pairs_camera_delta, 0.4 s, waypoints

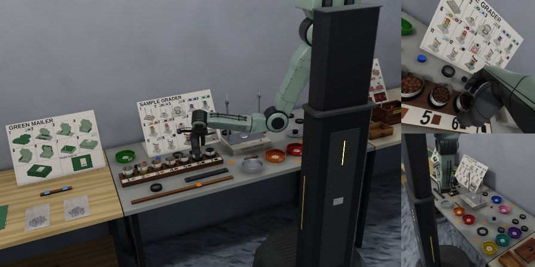R -21 93 1910, 6 90 42, -8 -42 91, 61, tips 19 16 149, 31 96 150, 8 96 150, -13 48 79. Base. Camera 957, -6 -90 -42

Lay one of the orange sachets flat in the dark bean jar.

position x=-3 y=-36 z=-17 rotation rx=+0.0 ry=+0.0 rz=-0.1 grip=+1 thumb thumb_x=+0 thumb_y=-1 thumb_z=+0 index index_x=+0 index_y=-1 index_z=+0 middle middle_x=+0 middle_y=+0 middle_z=+0 ring ring_x=+0 ring_y=+0 ring_z=+0 | base forward=+0 left=+0 turn_left=+0.0
